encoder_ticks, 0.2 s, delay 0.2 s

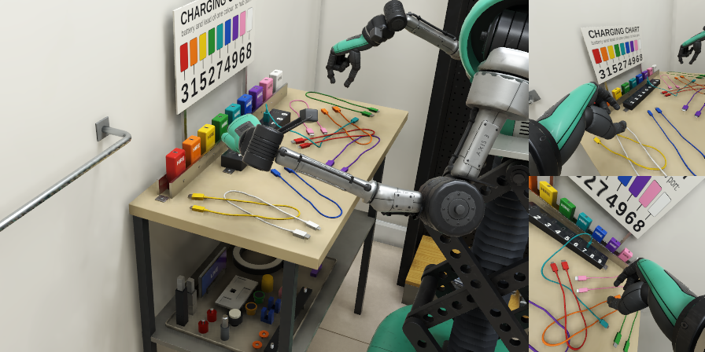R joints 11 37 -16 128 20 -82 33, 453 -200 140, 7 1 -100, 100 3 7, 12, tips 15 28 125, 15 66 125, 7 44 74, -10 40 66, -22 40 59. L joints 7 29 22 96 90 -82 -36, 458 303 163, 7 -61 -79, -79 45 -42, 14, tips 15 -26 125, 15 -67 125, 6 -44 75, -10 -40 66, -22 -39 59. Torso joints 309. Base. Camera 1 1328 744, 34 -80 -50, -91 -42 4
2168,2473,1862,3510,2279,1114,2420,12,15,28,125,15,66,125,7,44,74,-10,40,66,-22,40,59,2130,2382,2297,3138,3072,1119,1641,14,15,-26,125,15,-67,125,6,-44,75,-10,-40,66,-22,-39,59,309,0,0,2048

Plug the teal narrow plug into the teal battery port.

2220,2472,1727,3505,2082,977,2441,12,16,28,124,15,67,125,7,43,74,-10,40,65,-22,40,59,2130,2382,2297,3139,3072,1119,1641,14,15,-26,124,15,-67,125,6,-43,74,-10,-40,66,-21,-39,59,309,0,0,2048
